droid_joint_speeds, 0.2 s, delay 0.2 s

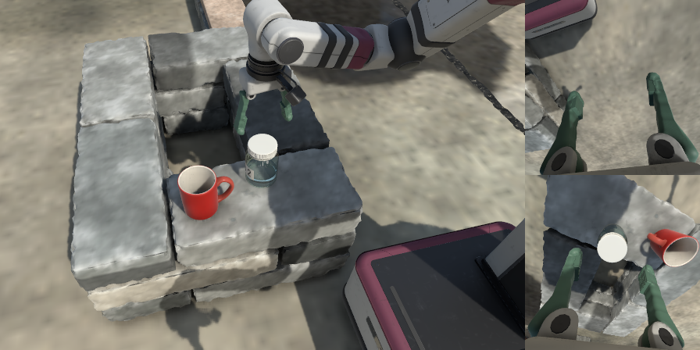R joints 6 32 103 33 -107 89, 369 -403 483, 0 -2 -100, 99 17 -1, 90. L joints 10 -10 105 -10 -114 0, 372 211 471, 0 0 -100, 0 100 0, 100. Torso joints 446. Camera 533 166 1009, -18 -62 -76, -97 25 3

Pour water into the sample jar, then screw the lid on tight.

[0.00, 0.01, 0.01, 0.01, -0.01, 0.01, 0.10, 0.00, 0.00, 0.00, 0.00, 0.00, 0.00, 0.00, 0.000]
